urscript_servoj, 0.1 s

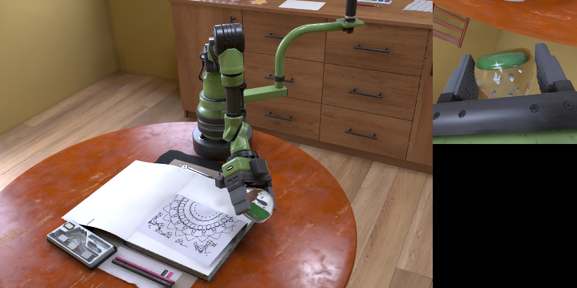R joints 8 56 117 7 -54 -20, 414 -38 95, 79 -1 -61, -34 82 -46, 69. Camera 1156 -281 736, -83 19 -52, 25 97 -6
servoj([0.1332, 0.9749, 2.0505, 0.1162, -0.9373, -0.3570])
rq_move(66)

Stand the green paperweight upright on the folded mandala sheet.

servoj([0.2304, 0.9585, 2.0912, 0.0893, -0.9376, -0.1593])
rq_move(94)
